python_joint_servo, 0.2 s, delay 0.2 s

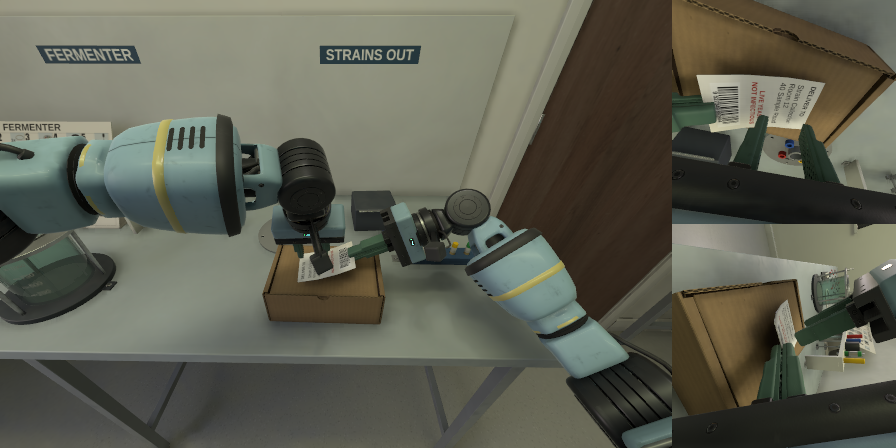R joints 83 22 -36 82 100 -77 36, 584 -36 939, -4 91 -42, -1 42 91, 0. L joints 135 18 -101 93 82 -78 80, 586 46 944, 38 2 -93, -5 100 0, 36. Torso joints 359. Base. Head 0 36. Camera 218 0 1275, 81 0 -59, 0 -100 0
right.servo_j([1.448, 0.380, -0.625, 1.422, 1.740, -1.338, 0.632])
right.gripper.move(0.000)
left.servo_j([2.363, 0.308, -1.768, 1.619, 1.429, -1.364, 1.388])
left.gripper.move(0.036)
torso.move(0.359)
base.move(0.000, 0.000, 0.000)
head.move(0.003, 0.629)

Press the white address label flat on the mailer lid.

right.servo_j([1.434, 0.383, -0.624, 1.418, 1.738, -1.335, 0.612])
left.servo_j([2.349, 0.293, -1.804, 1.620, 1.409, -1.326, 1.412])
torso.move(0.356)
